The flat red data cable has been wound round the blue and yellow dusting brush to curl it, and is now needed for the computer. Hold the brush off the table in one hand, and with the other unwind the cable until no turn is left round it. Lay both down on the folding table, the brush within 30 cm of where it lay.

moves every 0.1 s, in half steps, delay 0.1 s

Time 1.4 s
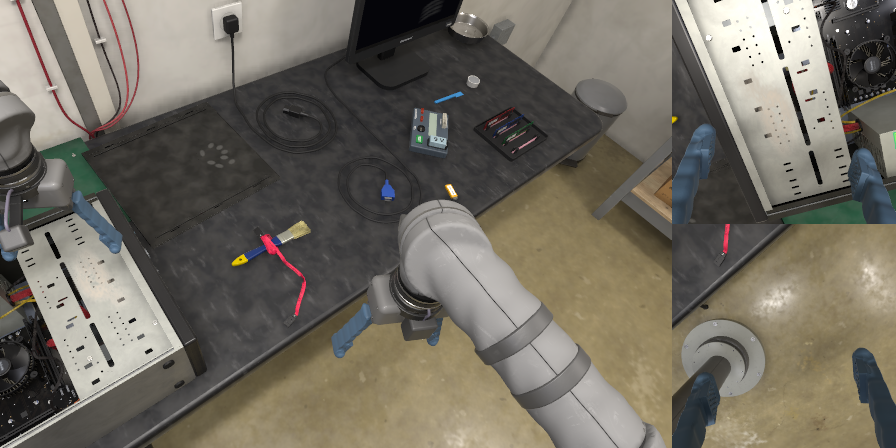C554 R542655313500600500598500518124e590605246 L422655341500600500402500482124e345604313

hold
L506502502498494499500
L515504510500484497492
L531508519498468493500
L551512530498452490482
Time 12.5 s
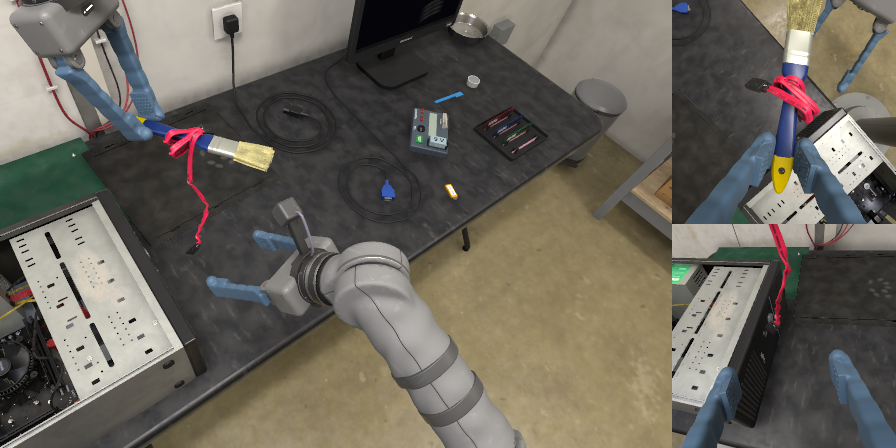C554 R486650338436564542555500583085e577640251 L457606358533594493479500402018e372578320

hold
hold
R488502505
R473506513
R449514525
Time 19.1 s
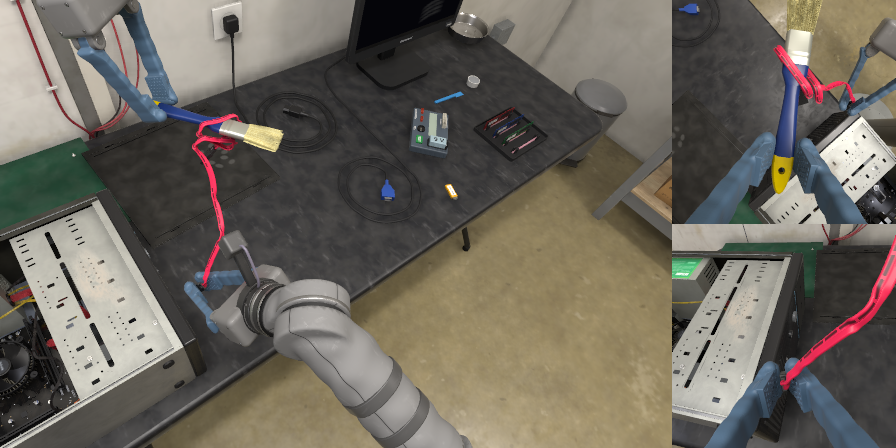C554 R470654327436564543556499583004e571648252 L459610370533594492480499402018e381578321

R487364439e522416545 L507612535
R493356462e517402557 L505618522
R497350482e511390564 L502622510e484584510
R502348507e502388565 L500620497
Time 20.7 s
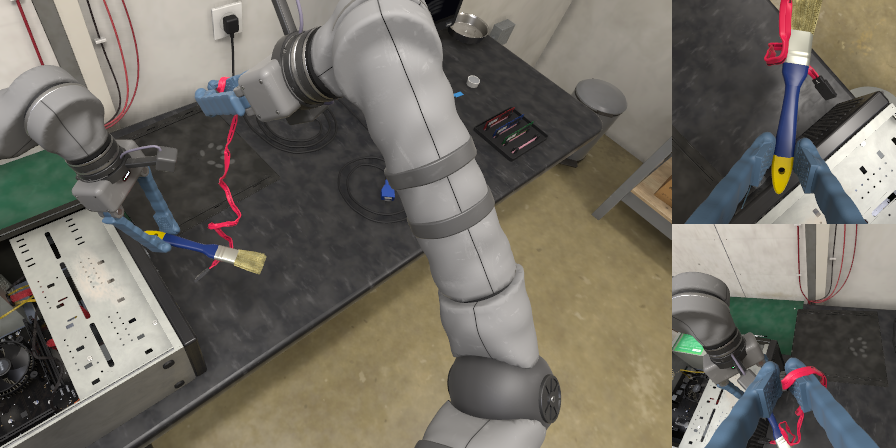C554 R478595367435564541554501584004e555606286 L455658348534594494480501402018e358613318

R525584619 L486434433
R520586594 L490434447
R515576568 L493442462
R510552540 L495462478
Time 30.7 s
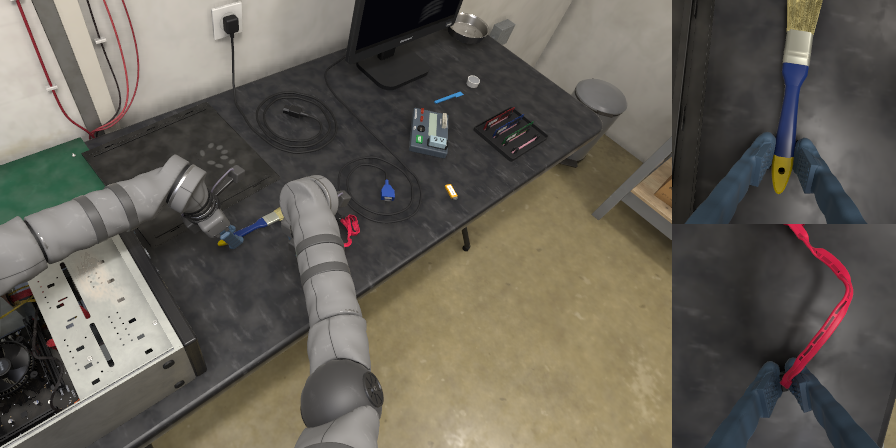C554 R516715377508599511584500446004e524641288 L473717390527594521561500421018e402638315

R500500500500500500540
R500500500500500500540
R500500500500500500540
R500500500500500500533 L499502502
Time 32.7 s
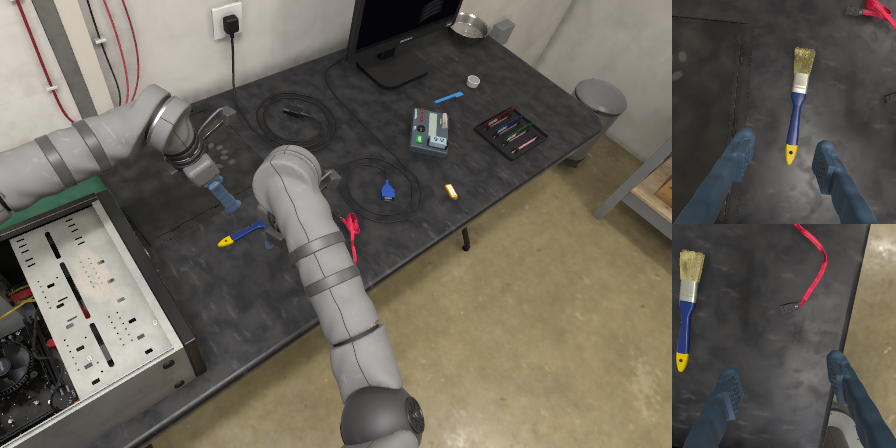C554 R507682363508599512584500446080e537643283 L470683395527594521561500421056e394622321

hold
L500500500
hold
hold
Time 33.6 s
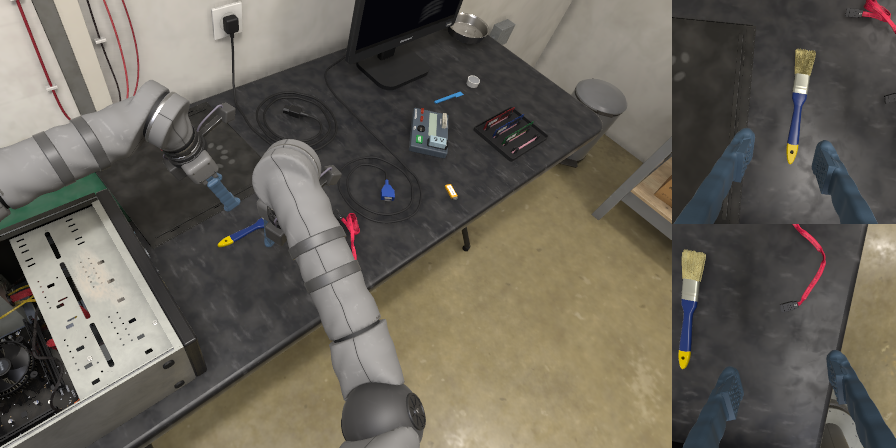C554 R507682363508599512584500446080e537642283 L470683395527594521561500421056e394622321

done
